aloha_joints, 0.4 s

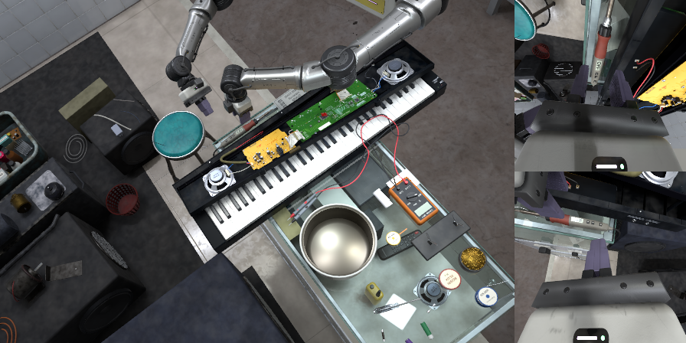R joints 77 33 -80 57 -51 59 -91, 705 -174 106, 19 79 -59, 95 0 30, 0. L joints 89 -6 -94 49 84 -85 42, 642 -75 94, 13 6 -99, 23 97 9, 36. Torso joints 370. Base. Camera 1081 688 1476, -20 -38 -90, -65 74 -16
[1.549, -0.107, -1.646, 0.856, 1.458, -1.479, 0.741, 0.39, 1.352, 0.576, -1.399, 1.001, -0.893, 1.025, -1.582, 0.00, 0.370, 0.000, 0.000, 0.000]

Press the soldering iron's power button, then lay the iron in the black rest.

[1.530, -0.114, -1.650, 0.843, 1.445, -1.462, 0.738, 0.39, 1.336, 0.564, -1.389, 0.976, -0.884, 0.996, -1.569, 0.00, 0.370, 0.000, 0.000, 0.000]
